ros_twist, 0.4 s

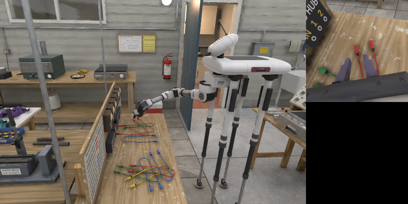R 811 -274 65, 33 -55 -77, -88 -48 -3, 32. Base. Camera 806 1383 889, -9 -92 -37, -100 9 1

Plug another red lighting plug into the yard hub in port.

twist: {linear: {x: 0.016, y: -0.031, z: -0.023}, angular: {x: 0.00, y: 0.00, z: 0.01}}
gripper: {position: 0.032}
cmd_vel: {linear: {x: 0.000, y: 0.000}, angular: {z: 0.000}}
